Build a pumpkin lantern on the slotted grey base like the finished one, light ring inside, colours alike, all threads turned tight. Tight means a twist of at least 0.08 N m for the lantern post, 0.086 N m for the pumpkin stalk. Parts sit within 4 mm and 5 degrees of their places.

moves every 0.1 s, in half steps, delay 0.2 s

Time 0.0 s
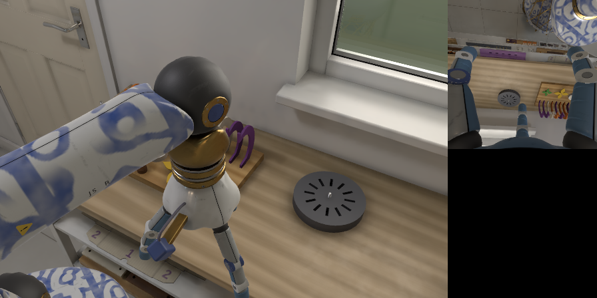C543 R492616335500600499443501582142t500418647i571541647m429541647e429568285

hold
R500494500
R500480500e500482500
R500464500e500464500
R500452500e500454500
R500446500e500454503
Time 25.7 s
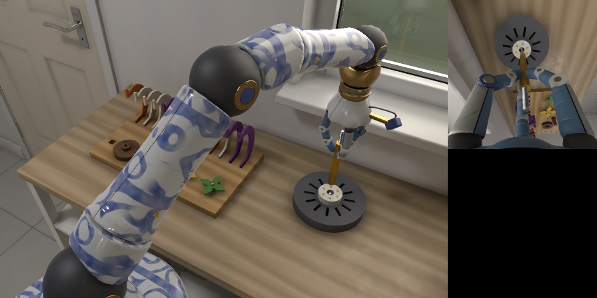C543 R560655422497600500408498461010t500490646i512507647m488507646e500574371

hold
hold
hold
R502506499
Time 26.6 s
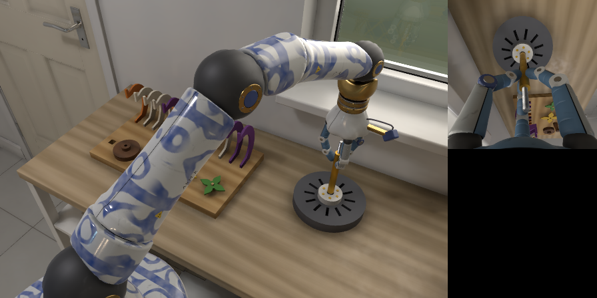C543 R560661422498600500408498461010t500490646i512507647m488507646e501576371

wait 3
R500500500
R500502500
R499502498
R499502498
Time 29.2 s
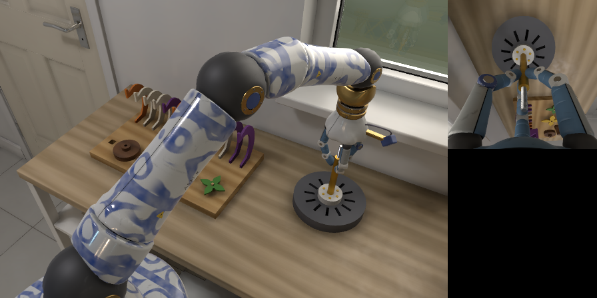C543 R560664422498600501408499461010t500489647i512507647m488507646e501577372

R497498497501596502500t500513493m519493489
R497498497499612502500
R497498497499614502500i482491489
R497496497499614502500
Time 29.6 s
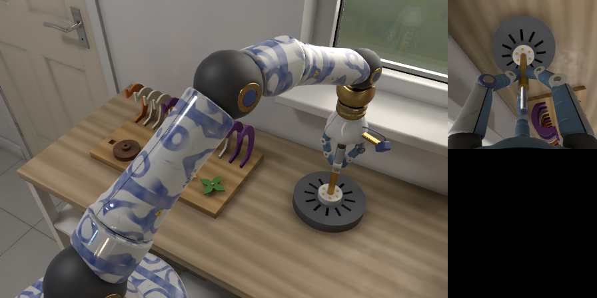C543 R560664422498600501400498495010t500489647i512507647m488507646e500577373

R495496497501616502500
R495496497500616500500
R495496497500614500500t500512494m518492489
R496496499499614502500
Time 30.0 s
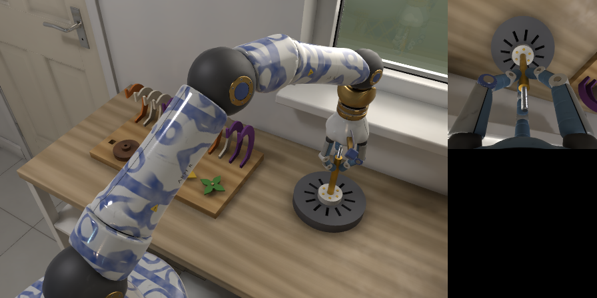C543 R560664422498600501428498569010t500490646i512507647m488507646e498577376

R496496499501614502500
R496496499501614502500
R496496499501612502500
R498496501501612502500
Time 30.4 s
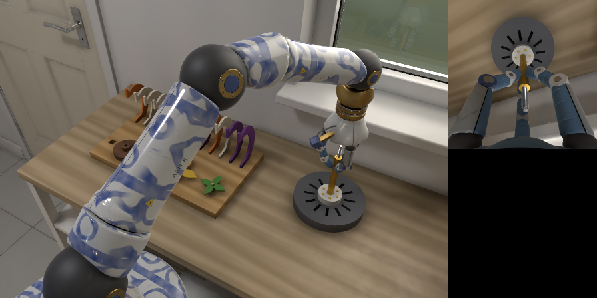C543 R560664421498600501501499600010t500490646i512507647m487507646e494578379

R498496501500612500500
R498496501500612500500
R496496501500612500500
R498496501501614502500
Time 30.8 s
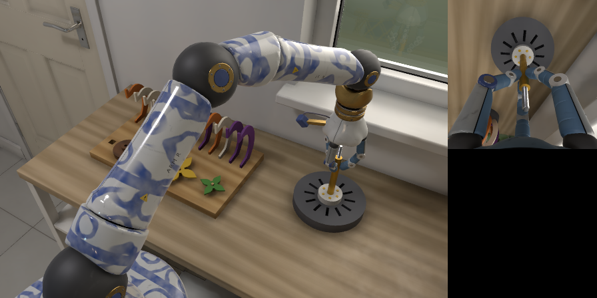C543 R559664421498600501566500575010t500490646i513507647m488508646e492579383

R498496501501612502500
R498498501500612500500i480493489m516490490
R500498500499612498500
R500498500500614500500
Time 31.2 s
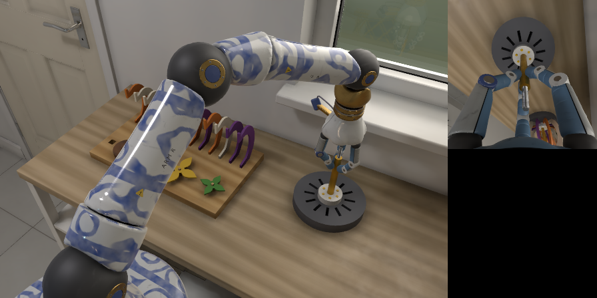C543 R559665422498600501600502494010t500490646i514506647m489509646e489581386

R500498500500614500500
R500498500500614500500
R499498498500612500500
R501498498500612500500t501511494i479495488m515489490
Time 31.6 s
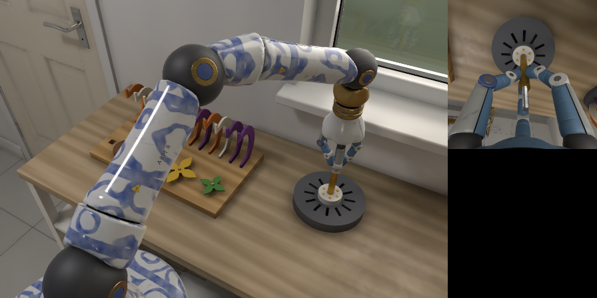C543 R559665422499600501572501430010t500490646i514506647m489509646e487584390

R499498496500612500500
R499498496499612498500
R499498496500596500500
R497496497498554501500
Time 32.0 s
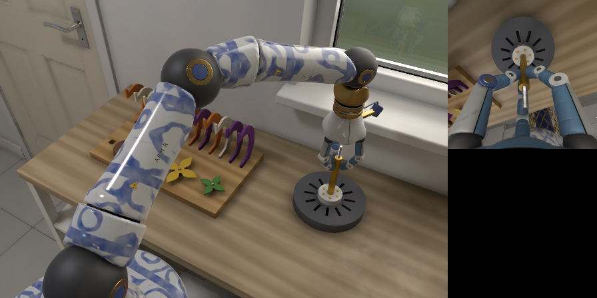C543 R560665423500600500499500400010t500490647i513506647m489508646e485587393

hold
R497498497500502500500
hold
hold
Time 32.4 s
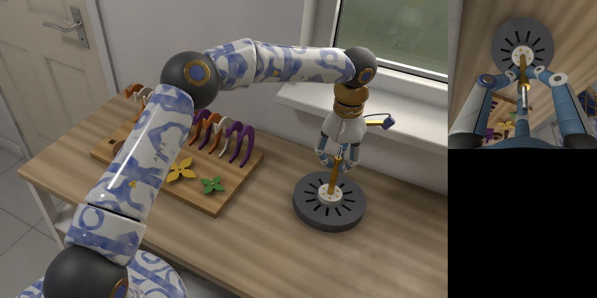C543 R560665422500600499448499415010t500489647i513506647m488507646e485589394

R498498499500500500500
hold
hold
hold
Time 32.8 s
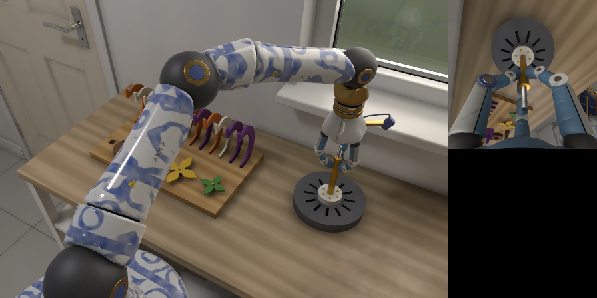C543 R560665422500600499447500415010t500489647i513507647m488506646e485589394

Rt501509496i486495493m511494494
R495498497499494502500t500503499i496499498m503498498
R495498497499490502500t500499500i501500500m499500500
R497498497500482500500t500499500i501501500m499501500
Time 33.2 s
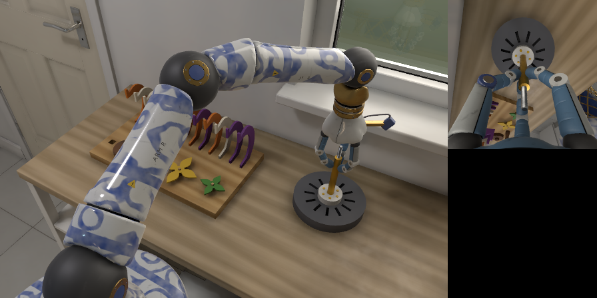C543 R560665422500600499447500415010t500489647i513507647m488506646e485589394

R497500497500448500500t500499499i501501500m499501500
R499500496498412501500t500499499i501502499m498502500
R501500498499392502500t500494499i503503499m496503500
R499500498499388502500t500494499m497502500
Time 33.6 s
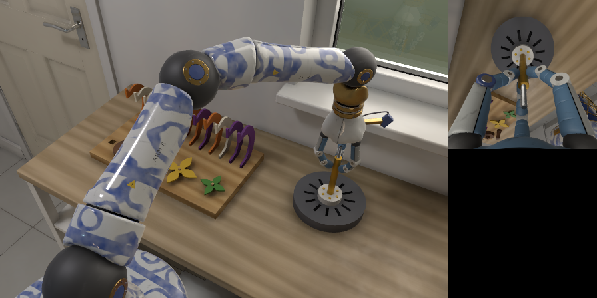C543 R560665422500600499462499407015t500486648i515507647m486507646e485588393

R499498498500386500500i501501500
R500500500500388500500t500499500e506486486
R500498500500388500500
R500500500498388501500
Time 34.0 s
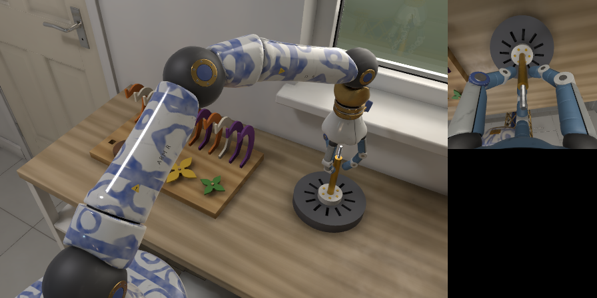C543 R560665422499600499530499405023t500481646i517510646m483509646e487584390

R501498498498388501500
R500500500498390501500
R500500500498390501500
R500498500500390500500e509490487
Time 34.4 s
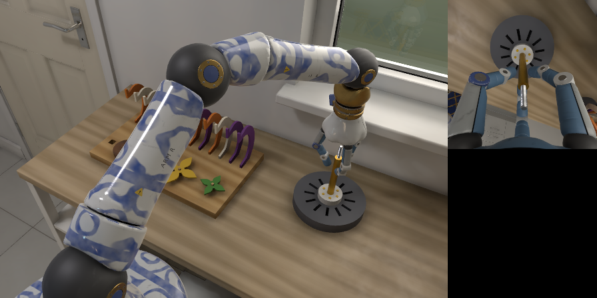C543 R560665422500600500590500456023t500480646i517510646m483509646e489581386

R500498500500388500500
R500500500498388501500
R499500498498388501500
R500500500498390501500
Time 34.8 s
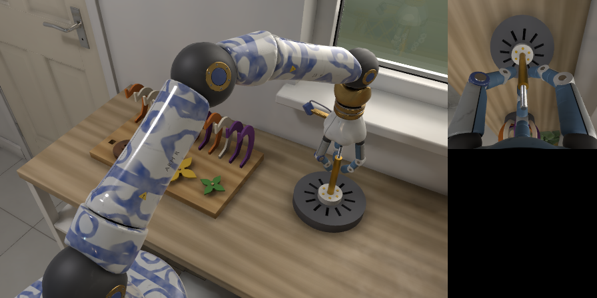C543 R560664422500600500591500542023t500480646i517510646m483509646e492579383

R500500500498390501500
R500498500500388500500
R499498498500388500500
R499500498498390501500
